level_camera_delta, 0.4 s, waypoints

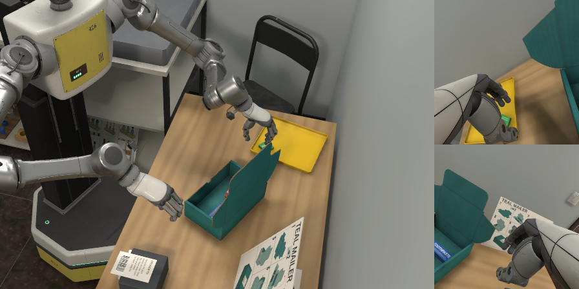R -79 1159 865, 29 96 4, 85 -24 -47, 36, tips 14 25 134, 25 77 135, 6 77 135, -11 78 131. L 207 1263 1257, 0 100 -1, -100 0 9, 51, tips 13 -17 134, 25 -84 135, 7 -85 135, -12 -84 132. Base. Camera 2137, 4 72 70, 100 -5 0

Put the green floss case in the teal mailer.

R500500500500500500501t500500500i500500500m500500500r500500500 L524512534500444500499t500500500i500500500m500500500r500500500 B500500500
